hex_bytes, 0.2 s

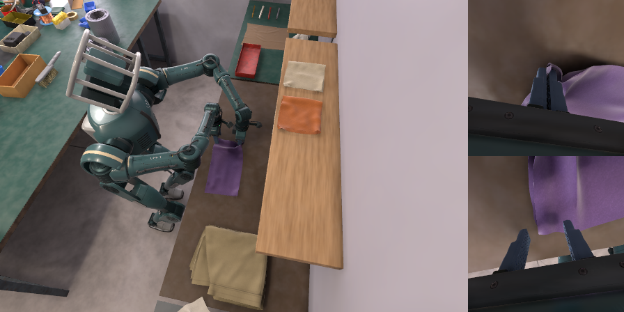R -85 1116 807, 8 100 -6, -17 -4 -98, 49. L 32 1116 776, -6 100 -5, -12 -6 -99, 2. Base. Camera 1929, 0 85 53, 100 0 0

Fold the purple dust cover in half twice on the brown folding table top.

7FA7FC8398008008008E4800800800800800800FFF800800800
